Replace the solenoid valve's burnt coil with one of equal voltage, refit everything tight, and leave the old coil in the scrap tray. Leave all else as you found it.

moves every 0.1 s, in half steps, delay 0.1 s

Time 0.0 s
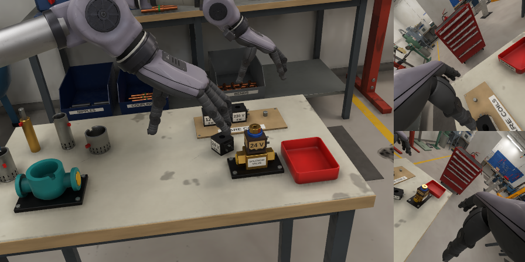C533 R491585385500600500600500509096t515488623i526605624m505606625r484606622l460602603e389544360 L536615489500600500400500490096t515512623i526395624m505394625r484394622l460398603e435550512

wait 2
Rr501490501l500498501
Rr504458494l505476507
Rr505437467l511447495
Rr503449447l512440467
Rr501478457l507462454
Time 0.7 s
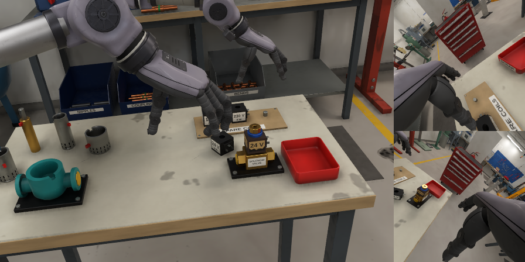C533 R491585385500600500600500509096t515488623i526605624m505606625r488562613l466574610e389544360 L536615489500600500400500490096t515512623i526395624m505394625r484394622l460398603e435550512

Rr500496479l501490466
Rr500499493l499502485
Rr500501495l500501494
Rr500501497l500500496 B502501506
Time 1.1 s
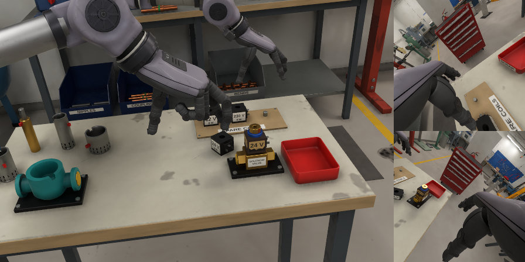C533 R491585385500600500600500509096t515488623i526605624m505606625r489539569l473538563e389544360 L536615489500600500400500490096t515512623i526395624m505394625r484394622l460398603e435550512

B505504521
B510507539
B513510553
B514511556
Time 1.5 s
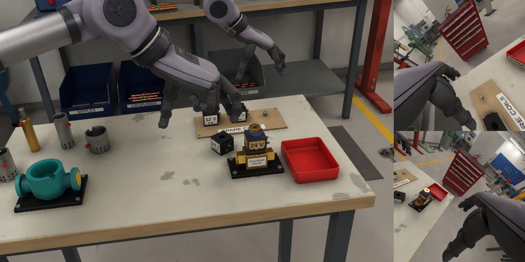C533 R498585393500600500599500515096t515488623i526605624m505606625r489540566l473538559e397544363 L537615499500600500401500485096t515512623i526395624m505394625r484394622l460398603e435550517

B513510552
B510507538
B505503518
hold
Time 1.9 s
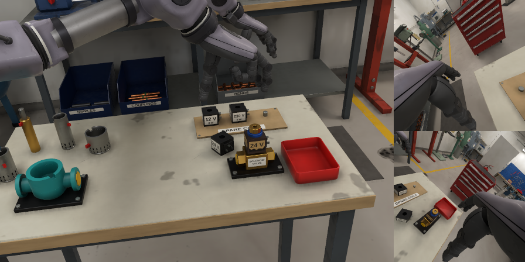C533 R513585415500600500596500529096t515488623i526605624m505606625r489540566l473538559e417544371 L537615527500600500404500471096t515512623i526395624m505394625r484394622l460398603e433550529

hold
hold
hold
hold
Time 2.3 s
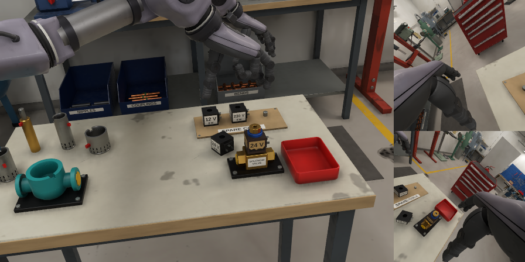C533 R514585416500600500596500530096t515488623i526605624m505606625r489540566l473538559e418544371 L536615527500600500405500470096t515512623i526395624m505394625r484394622l460398603e433550529

hold
R502506507500518500500t500503501i500497501m500497500
R505514512500540500500t500506501i499494501m500493500
R506524523500562500500t500509501i499491501m500491500
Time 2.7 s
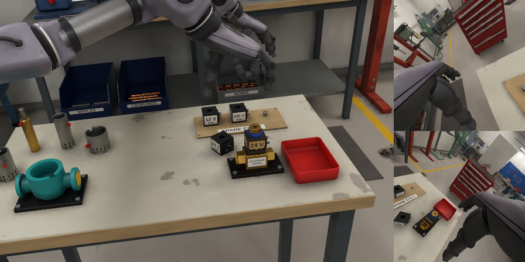C533 R514585416500600500598500522096t515489623i526604625m505605625r489540566l473538559e418546374 L537615527500600500405500470096t515512623i526395624m505394625r484394622l460398603e433550529

R509528526500578500500t500510501i499490500m500490500
R510530530500586500500t500510500i499490500m500489500
R510532532498588499500t500511500i499490500m500489500
R508532531498588501500t500511500i499490500m500489500
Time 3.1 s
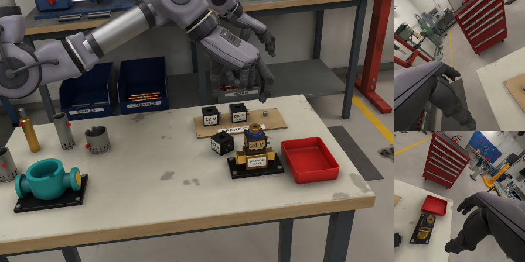C533 R516591422500600501595500467074t515502625i524590626m505591625r489540566l473538559e416565408 L537615527500600500405500470096t515512623i526395624m505394625r484394622l460398603e433550529

R508532531498592501500t500505500i500498500m500497500r500500499
R510530530498590499500t501521498i499491499m500490498r500500497l500500498
R512530530498588499500t500501500i500499500m500498500r500501500l500500501
R510530530500586500500t500503500i500497500m500497500r500500501l500500501
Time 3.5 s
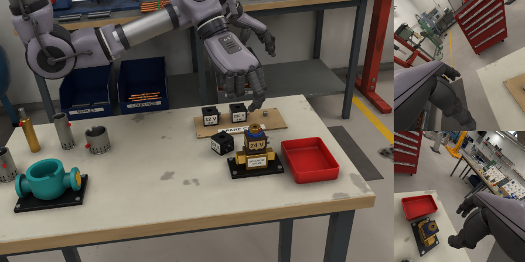C533 R518598428500600501555500417048t516518624i524581625m505581624r489540565l473538558e423567435 L537615527500600500405500470096t515512623i526395624m505394625r484394622l460398603e433550529

R509528527500582500500t499493500i500502500m500502501l500500501
R508526523499574502500
R509522521499566502500
R507518519500556500500
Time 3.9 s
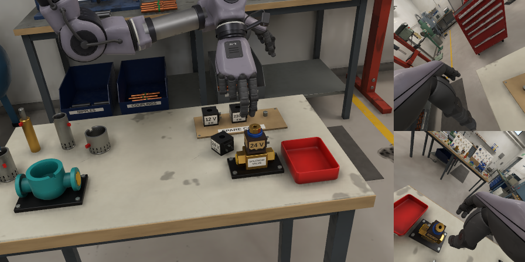C533 R520604433500600500502500400054t515513624i524582625m505582625r489540566l473538560e437563446 L536615527500600500405500470096t515512623i526395624m505394625r484394622l460398603e433550529

R504516516500544500500
R503512511500534500500
R504508507500526500500
hold
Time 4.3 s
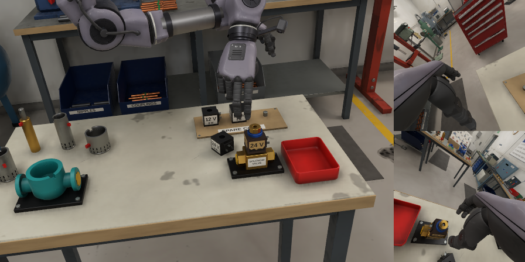C533 R521606436500600500471500404055t515512624i524582625m505582625r489540566l473538560e447559449 L537615527500600500405500470096t515512623i526395624m505394625r484394622l460398603e433550529

hold
hold
hold
R510502494500508500500t500503500i500498500m500498500
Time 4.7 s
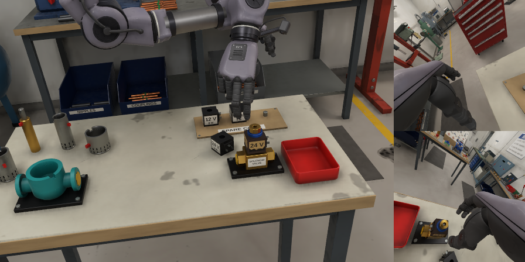C533 R521607437500600500468500405055t515512624i524582625m505582625r489540566l473538560e449558449 L537615527500600500405500470096t515512623i526395624m505394625r484394622l460398603e433550529

R517506490500516500500t500506500i500495500m500495500
R522522488500518500500m500495500
R517542490500514500500t500504500i500495500m500495500
R508552494500508500500t500504500i500495500m500495500
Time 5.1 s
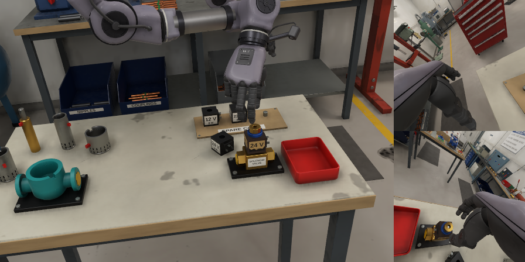C533 R524610435500600500459500409045t515517624i523578625m505577625r489540566l473538560e454556448 L537615527500600500405500470096t515512623i526395624m505394625r484394622l460398603e433550529

R501548498i500495500m500495500
R500530500t500503500i500495500m500495500
R500510500t500503500i500495500m500495500
Rt500504500i500495500m500495500
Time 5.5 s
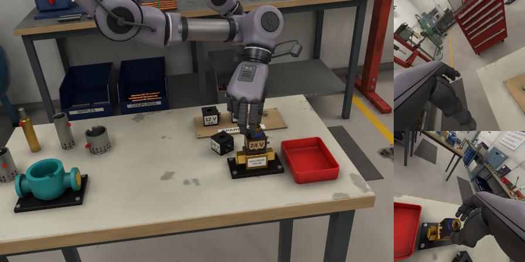C533 R525618434500600500457500410036t515521624i523572625m505571625r489540566l473538560e457554448 L536615527500600500405500470096t515512623i526395624m505394625r484394622l460398603e433550529

Ri500495500m500495500
Rt500504500i500495500m500495500
Rt500504500i500495500m500495500
Rt500504500i500495500m500496500
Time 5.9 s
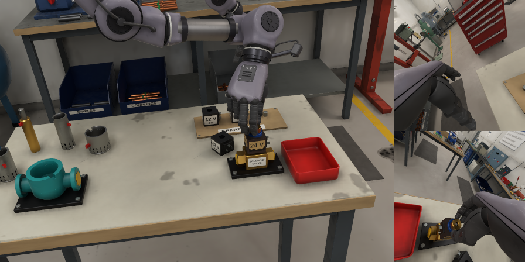C533 R525618434500600500457500410025t515525624i522565625m505564625r489540566l473538560e457554448 L537615527500600500405500470096t515512623i526395624m505394625r484394622l460398603e433550529

Rt500504500i500499500
Rt500504500i500501500
R501500502500498500500t500501500i500497500
Rt501506498i499493498m500496498r500500499l500500499
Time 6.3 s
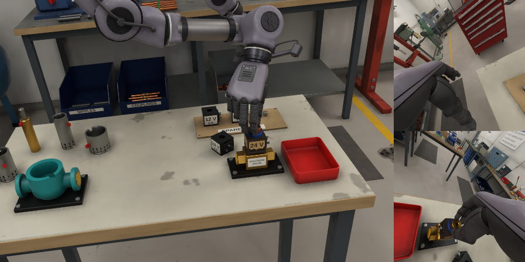C533 R525618434500600500457500410020t515529624i522565626m505562625r489540566l473538560e457554448 L537615527500600500405500470096t515512623i526395624m505394625r484394622l460398603e433550529

R500500500500498500500t501512496i499489497m500493497r500500497l500500497
R500500500502498501500t501516495i499489496m500491496
R500500500500496500500t501513497i499491497m500494498r500500497l500500497
R502500501500486500500t501512497r500500497l500500498
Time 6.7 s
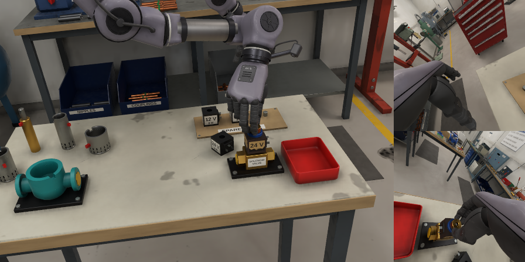C533 R525618434500600500459500409017t515530624i522563625m505560625r489540563l473538557e456554448 L537615527500600500405500470096t515512623i526395624m505394625r484394622l460398603e433550529

R501498502500470500500l500500498
R499500502500440500500t502513496i499490497r500500497l500500498
R501500502500410500500t502514496m500494497l500501498
R499500502500396500500t502515496r500501497l500501498
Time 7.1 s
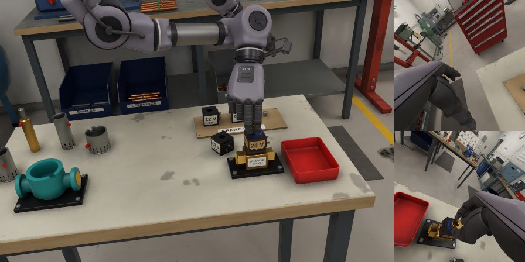C533 R525618434500600500489500401017t515530624i522563625m505560625r489540560l473538554e450558447 L537615527500600500405500470096t515512623i526395624m505394625r484394622l460398603e433550529

R499500502501392498500i499489497l500501498
R499500502501390498500t501514496r500501498l500501498
R499500502501388498500
R499500504500390500500
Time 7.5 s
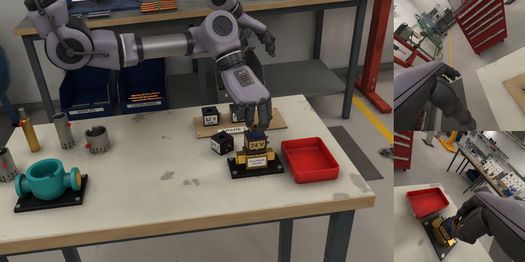C533 R525618434499600500562500421017t515531624i522564626m505560625r488541557l472539552e431565442 L536615527500600500405500470096t515512623i526395624m505394625r484394622l460398603e433550529

R499500504502388501500m500493497r500501499l500501499
R499500504502388501500
R499500504502388499500
R499500504502388499500
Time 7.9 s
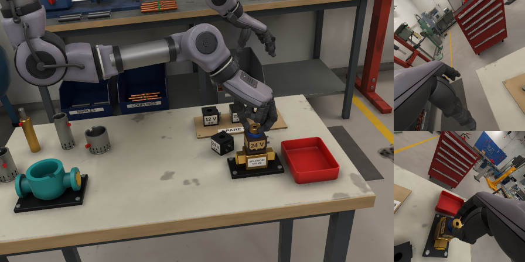C533 R525618434499600499599500489017t514531624i522564626m505561625r488542556l472540551e421567428 L537615527500600500405500470096t515512623i526395624m505394625r484394622l460398603e433550529

R497500503504388501500
R497500503503388503500
R497500503503390503500
R495500503503390503500
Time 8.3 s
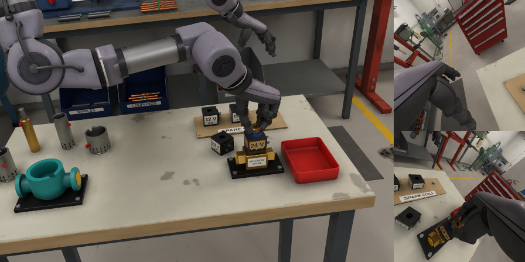C533 R525618434500600499577501563017t514530624i522563626m505561625r488542556l472540550e426564409 L537615527500600500405500470096t515512623i526395624m505394625r484394622l460398603e433550529

R495500503501390502500
R495500503501390502500t504514495r500501499
R496500501501390502500
R496500501501388502500
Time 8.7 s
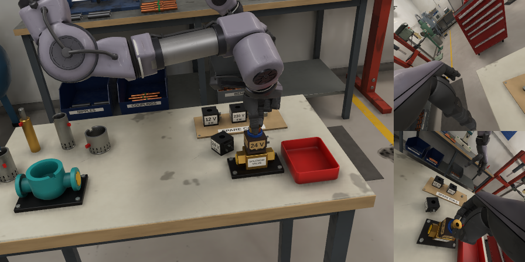C533 R525618434501600499510501599017t514529624i522563626m505560625r488543556l472540550e444558404 L537615527500600500405500470096t515512623i526395624m505394625r484394622l460398603e433550529

R496500499499388502500
R496500499499388502500
R496500499499390502500
R496498499499418502500
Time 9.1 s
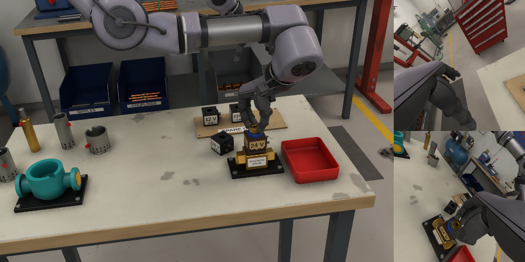C533 R525618434501600501436500577017t515529624i522562626m505559624r488543555l472540550e465550418 L537615527500600500405500470096t515512623i526395624m505394625r484394622l460398603e433550529

R496498499498462501500t503516496m500495498
hold
hold
R498500499500500500500
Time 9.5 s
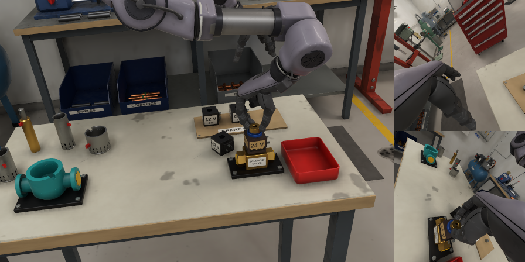C533 R525618434500600501418500557017t515528624i522562625m505558624r488543555l472540550e473545427 L537615527500600500405500470096t515512623i526395624m505394625r484394622l460398603e433550529

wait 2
Rt503518495i499492497m500497499
hold
Rt501509498i500496499m500498500
R499500498498504499500t500499500i500499500m500500499
Ri500501500m500500499
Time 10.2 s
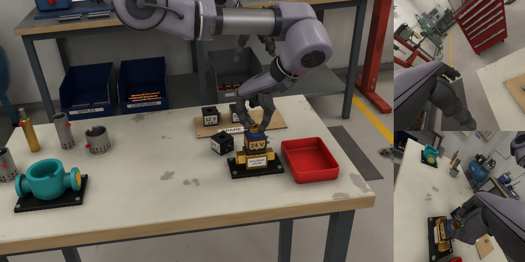C533 R525618434500600501418499557018t515528624i522562626m505559625r488543555l472540550e473545428 L537615527500600500405500470096t515512623i526395624m505394625r484394622l460398603e433550529

R499500496498504499500m500501500
R499500496498504499500t501500500i500501500m500501500
Rt500499500i500502500m500502500
R501502498500528500500t500495500i500505500m500506500r500500501
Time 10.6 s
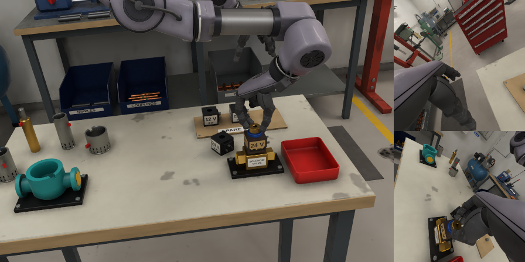C533 R525618434500600500419500559021t515526624i522563626m505560625r488543555l472540550e472545427 L537615527500600500405500470096t515512623i526395624m505394625r484394622l460398603e433550529

R501502498500570500500t500492500i501509500m500513500r500498505l500499504
R499502498500600500500t500495500m500511501r500499505
R498500499500612500500t500499500m500506501r500499505l500499504
R499500502502616499500t500502500r500499505l500499504
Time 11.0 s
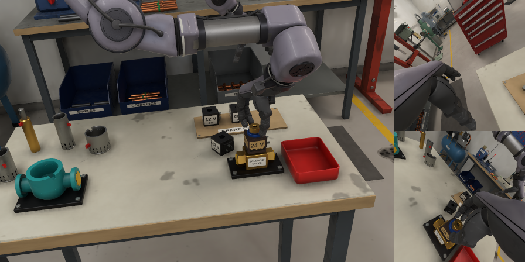C533 R525618434500600499458501591038t515519624i523572626m505572625r488542560l472539554e463551417 L537615527500600500405500470096t515512623i526395624m505394625r484394622l460398603e433550529

R499500504502618499500r500499505l500499504
R497500503502618499500r500499504l500499504
R499498504502618499500
R501498502503616497500
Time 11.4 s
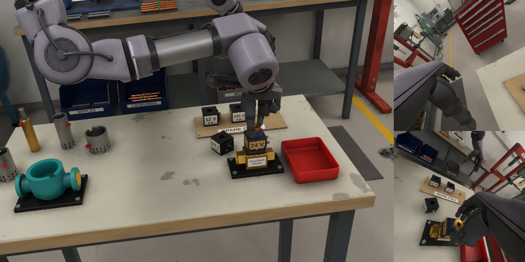C533 R525618434499600499539502592037t515521624i523572626m505572626r489540565l473538559e442558404 L537615527500600500405500470096t515512623i526395624m505394625r484394622l460398603e433550529

R501500502501614496500
R499500504501612496500
R501498504499616498500
R501498502499616498500
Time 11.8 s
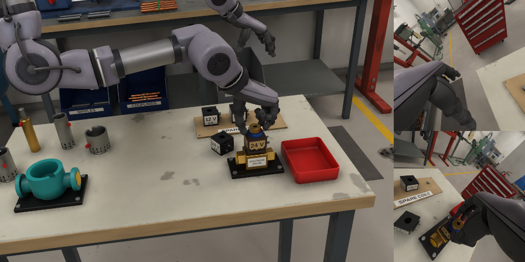C533 R524618434499600501593501536037t515521624i523572626m505572626r489540566l473538559e425565410 L537615527500600500405500470096t515512623i526395624m505394625r484394622l460398603e433550529

R503498503499618498500
R501500502499616498500
R503498503498614499500
R503498503498614499500
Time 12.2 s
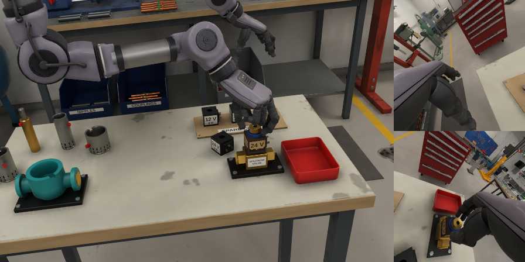C533 R524619434499600501589501455037t515521624i523572626m505572626r489540566l473538559e421567430 L536615527500600500405500470096t515512623i526395624m505394625r484394622l460398603e433550529

R503498503496614499500
R501498502498616499500
R502498501498616499500
R502498501498614501500
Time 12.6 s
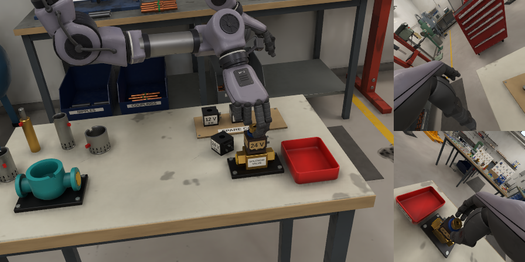C533 R525618434500600501528501404037t515521624i523572626m505572626r489540566l473538559e435564443 L537615527500600500405500470096t515512623i526395624m505394625r484394622l460398603e433550529

R502498501498616501500
R502496501498588501500
R500496500499548502500
hold
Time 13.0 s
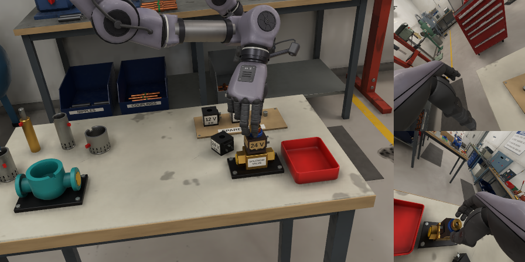C533 R525618434500600500460500408037t515521624i523572626m505572626r489540566l473538559e455555448 L537615527500600500405500470096t515512623i526395624m505394625r484394622l460398603e433550529

hold
hold
R502500499t500504500i500496500m500496500
Rt500507500i499492500m500492500
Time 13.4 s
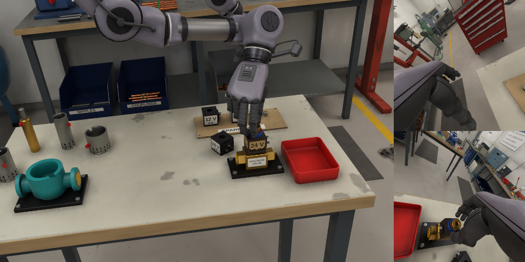C533 R525618434500600500458500409036t515521624i523572626m505572626r489540566l473538559e457554448 L537615527500600500405500470096t515512623i526395624m505394625r484394622l460398603e433550529

R502500501500498500500t500510500i499494500m500494500
Rt500505500i499494500m500494500
R499500502500498500500t500504500i500495500m500495500
R500500500500494500500t500503499i500496499m500498499
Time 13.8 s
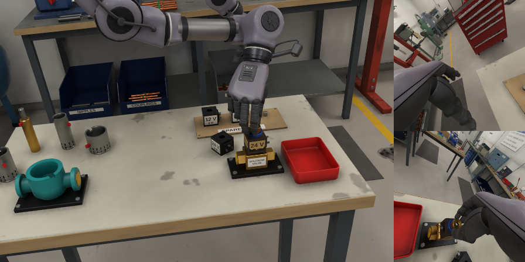C533 R525618434500600500459500409021t515529625i522566626m505564626r489540566l473538559e457554448 L537615527500600500405500470096t515512623i526395624m505394625r484394622l460398603e433550529

R500500500500480500500t501509497i500494498m500497498r500500498l500500498
R499502502500462500500t501514495i499492497m500495497r500500497
R499502502500432500500l500500497
R500500500501406498500t501515496i499490497m500494498r500500497
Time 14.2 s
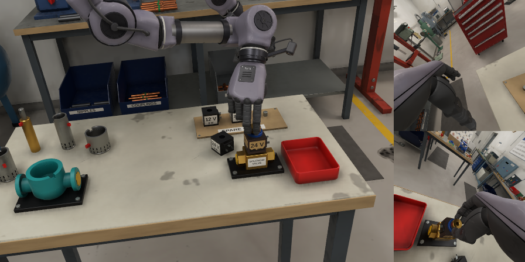C533 R525618434499600500477500403018t515531624i522565626m505563625r489540564l473538558e453556448 L537615527500600500405500470096t515512623i526395624m505394625r484394622l460398603e433550529

R498500499501392498500t502515496i499489497m500493498r500500497l500500498
R498500499500390500500l500500498
R500500500500390500500r500500497l500500498
R499500502501390498500l500501498
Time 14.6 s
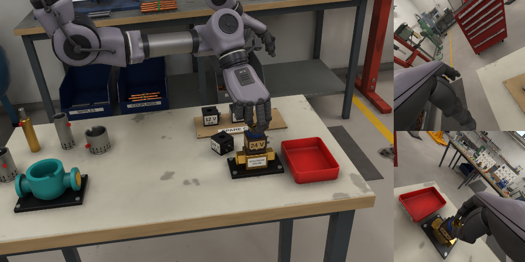C533 R525618434499600500551500414018t515531624i522565626m505562625r489540560l473538555e434564443 L537615527500600500405500470096t515512623i526395624m505394625r484394622l460398603e433550529

R499500502502390499500
R499500502502390499500r500501498l500501498
R499500502502390499500
R499500502501390498500
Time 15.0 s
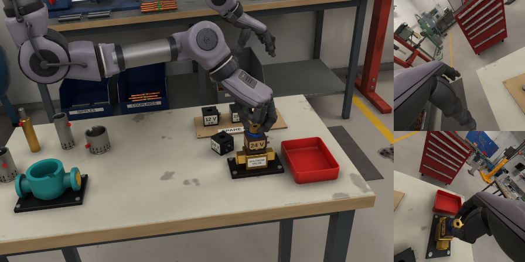C533 R525618434500600500597500475018t515531624i522564626m505562625r488541558l473539553e422567430 L537615527500600500405500470096t515512623i526395624m505394625r484394622l460398603e433550529

R499500502500390500500r500501499l500501498
R499500502502390501500
R499500502501388502500
R498500501502390501500
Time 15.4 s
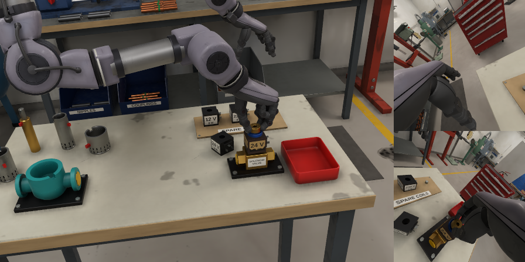C533 R525618434500600499585500552018t515531624i522564626m505562625r488542556l472540551e424565411 L537615527500600500405500470096t515512623i526395624m505394625r484394622l460398603e433550529

R498500501502390501500
R498500501501392502500
R498500501501388502500
R498500501501388502500
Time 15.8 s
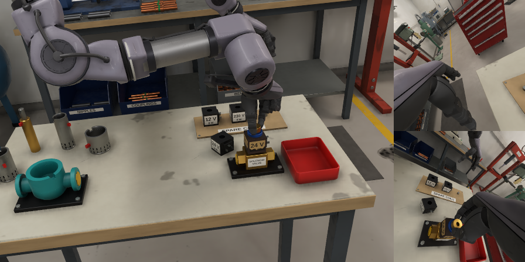C533 R525618434500600499523501597018t515531624i522564625m505562625r488542556l472540550e440559403 L537615527500600500405500470096t515512623i526395624m505394625r484394622l460398603e433550529

R498500501501390502500
R498500501499390502500
R498500501500390500500t501514496i499492498m500495498r500501499
R498500501500396500500t502516495i499491497
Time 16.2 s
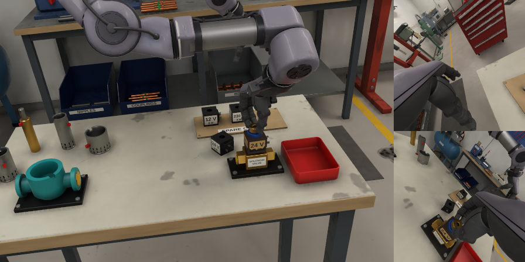C533 R525618434500600500447500585018t515530624i522564625m505562625r488542556l472540550e462552415 L537615527500600500405500470096t515512623i526395624m505394625r484394622l460398603e433550529

R498498501498432501500t502517495m500494498
R498500501498474501500
R498500501498494501500m500495498
hold
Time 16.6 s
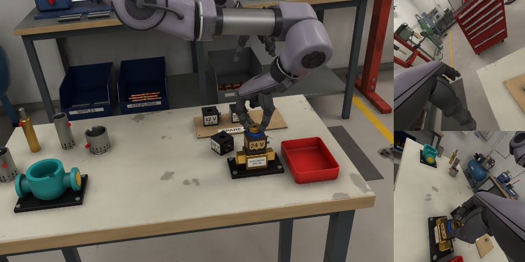C533 R525618434500600501418499558018t515530624i522563625m505561625r488543555l472540550e473545427 L537615527500600500405500470096t515512623i526395624m505394625r484394622l460398603e433550529

hold
R500500500500500500500
hold
hold
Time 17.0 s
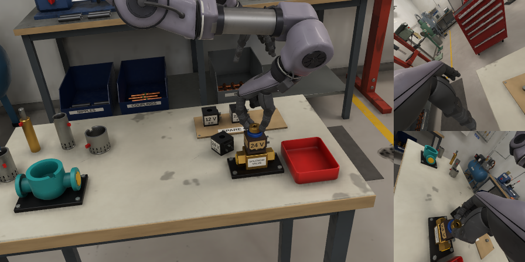C533 R525618434499600501418499557018t515530624i522563625m505561625r488543555l472540550e473544428 L537615527500600500405500470096t515512623i526395624m505394625r484394622l460398603e433550529

hold
R498500501498502499500t501515495i499493498m500496498
R498500501498504499500t501506498i500497499m500498499
Rt500499500i500501500m500501500
hold
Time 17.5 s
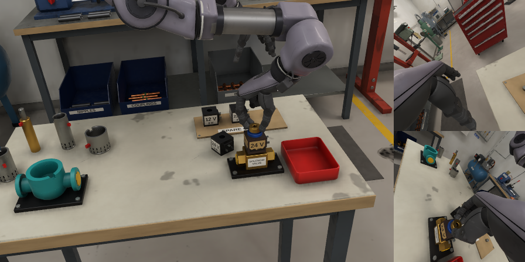C533 R525618434499600501418499558019t515529624i522563625m505561625r488543555l472540550e473544428 L537615527500600500405500470096t515512623i526395624m505394625r484394622l460398603e433550529

R500502500499504498500i500501500
R501502498499510498500t500501500i500501500m500502500
R501502498498548499500t500499500i500503500m500503500
R501502498500588500500t500495499i501506500m500507500r500499502l500499502
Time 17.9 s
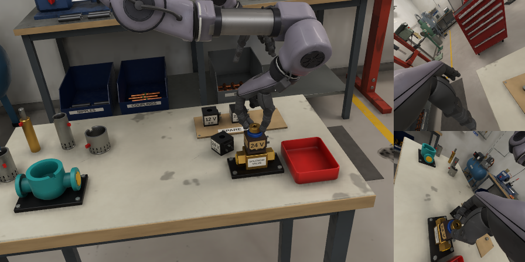C533 R525618434500600500420500560022t515527625i522564625m505562625r488543555l472540550e472545427 L537615527500600500405500470096t515512623i526395624m505394625r484394622l460398603e433550529

R497502497500610500500t500494499i501507500m500508500r500498506l500499504
R496500499500616500500t500496500r500497506l500499504
R499500502502616499500r500498506l500499505
R499500502502616499500r500499505l500499504
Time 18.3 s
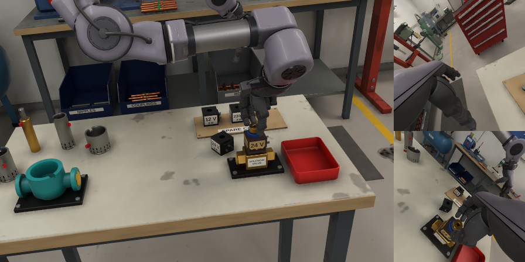C533 R525618434499600498478501597035t515522624i523572625m505571625r489541560l473539554e456554411 L537615527500600500405500470096t515512623i526395624m505394625r484394622l460398603e433550529

R499500502502616499500m500501500l500499504
R499498502501618498500
R499498502501614496500r500500501
R499498502501616496500
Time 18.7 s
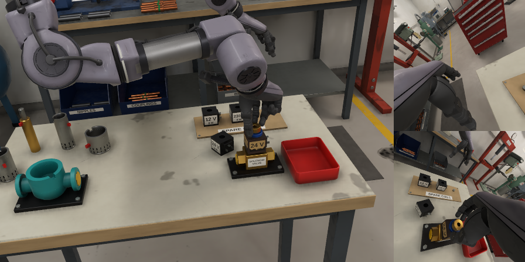C533 R525618434498600499556502583036t514521625i523572625m505572625r489540565l473538559e435561404 L536615527500600500405500470096t515512623i526395624m505394625r484394622l460398603e433550529

R500500500499614498500
R502500501499616498500
R503498503499614498500
R501498502499614498500
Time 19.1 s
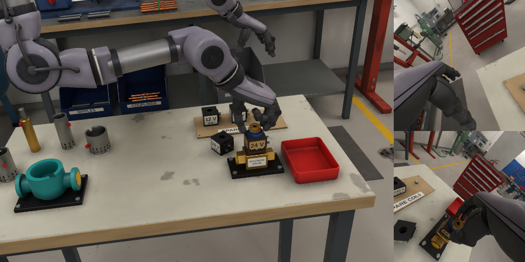C533 R525618434498600501599502515036t514521625i523572625m505572625r489540566l473538559e421566418 L537615527500600500405500470096t515512623i526395624m505394625r484394622l460398603e433550529

R501498502496616499500
R501498502496618499500
R503498503496616499500
R504498501498614499500
